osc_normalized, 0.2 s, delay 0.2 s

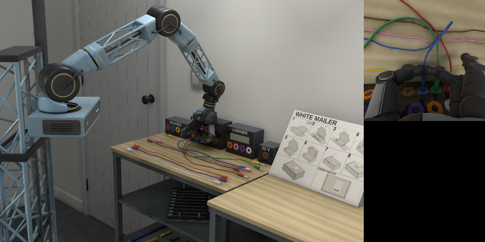R 623 451 45, -21 -2 -98, -70 70 13, 0, tips 0 -12 158, 30 96 176, 0 8 161, -30 105 172. Base. Camera 548 -1797 757, -1 97 -26, 100 1 1

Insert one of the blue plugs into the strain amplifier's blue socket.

[0.001, 0.002, 0.002, 0.000, 0.000, 0.000, 1.00, 0.000, 0.000, 0.000, 0.000, 0.000, 0.000, 0.000, 0.000, 0.000, 0.000, 0.000, 0.000, 0.000, 0.000, 0.000]
